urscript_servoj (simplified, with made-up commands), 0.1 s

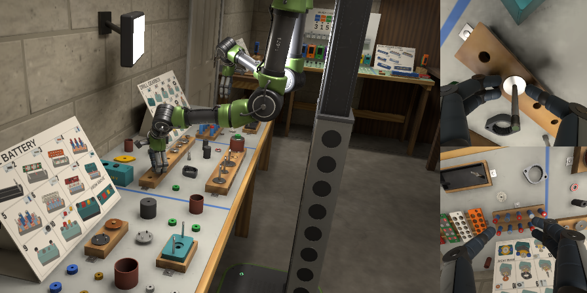R joints 24 -9 119 -37 -92 -119, 364 -420 209, 0 0 -100, 5 100 0, 60, tips 0 -39 145, 12 38 147, -12 38 147. L joints 0 -3 82 35 -56 118, 477 168 29, 0 0 -100, 67 -74 0, 34, tips 0 26 130, 12 -25 130, -12 -25 130. Torso joints 836. Base. Camera -20 1389 648, 20 -91 -36, -97 -24 8
right: servoj([0.4250, -0.1608, 2.0784, -0.6378, -1.6048, -2.0719])
right: rq_move(133)
right: set_thumb([0.000, -0.039, 0.145])
right: set_index([0.012, 0.038, 0.147])
right: set_middle([-0.012, 0.038, 0.147])
left: servoj([-0.0019, -0.0495, 1.4377, 0.6105, -0.9713, 2.0653])
left: rq_move(186)
left: set_thumb([0.000, 0.026, 0.130])
left: set_index([0.012, -0.025, 0.130])
left: set_middle([-0.012, -0.025, 0.130])
set_torso([0.836])
set_base([0.000, 0.000, 0.0000])

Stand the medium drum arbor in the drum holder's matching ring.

right: set_thumb([0.000, -0.039, 0.146])
left: servoj([-0.0016, -0.0487, 1.4240, 0.6165, -0.9584, 2.0552])
left: rq_move(203)
left: set_thumb([0.000, 0.021, 0.130])
left: set_index([0.012, -0.020, 0.130])
left: set_middle([-0.012, -0.020, 0.130])
set_base([0.000, 0.000, -0.0001])
